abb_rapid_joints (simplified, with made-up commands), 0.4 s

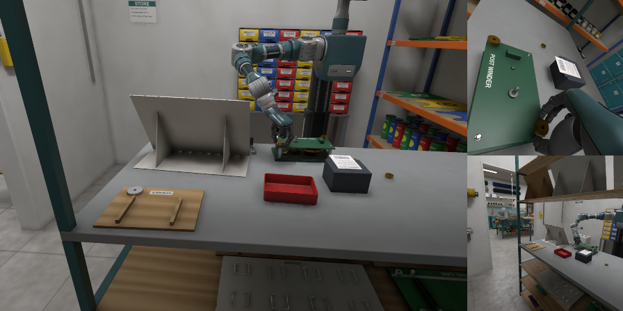R joints 73 76 -92 89 -63 46 124, 509 -356 84, -1 -1 -100, 61 79 -1, 28, tips 15 25 124, 24 68 126, 6 69 125, -10 40 66, -21 40 59. Torso joints 763. Base. Camera 1528 -601 455, -92 5 -39, 5 100 2
MoveAbsJ [73.4,76.2,-91.9,88.7,-63.1,46.5,124.5], v10, fine, tool0;
g_MoveTo 28.0;
Set_thumb [14.7,25.3,124.3];
Set_index [24.2,67.9,125.6];
Set_middle [6.4,68.7,125.0];
Set_ring [-10.0,40.4,65.6];
Set_little [-21.4,39.6,59.1];
Set_torso [763.0];
Set_base [0.0,0.0,0.0];

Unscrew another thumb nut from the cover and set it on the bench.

MoveAbsJ [74.8,79.6,-95.0,97.1,-80.3,35.6,154.5], v100, fine, tool0;
g_MoveTo 5.9;
Set_thumb [17.1,50.6,116.4];
Set_index [22.5,53.3,121.7];
Set_middle [5.4,56.5,121.0];
Set_ring [-10.0,40.4,63.6];
Set_little [-21.4,39.6,57.1];
Set_base [0.0,0.1,0.0];
